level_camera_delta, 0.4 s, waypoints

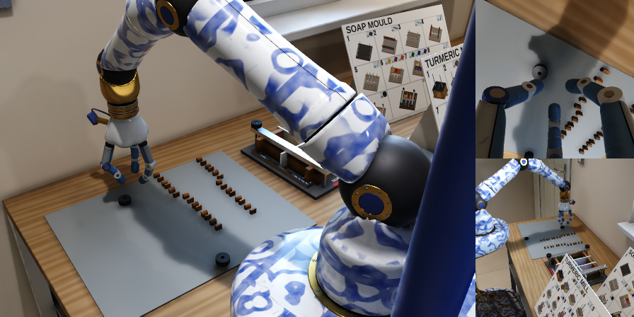R -224 591 856, 1 100 0, 85 -1 52, 34, tips 0 -25 147, 22 12 146, -22 12 147. Base. Camera 662, 0 54 84, 100 -1 0

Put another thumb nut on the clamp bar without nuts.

R478516483499485501501i500500500m501501500 B500500500
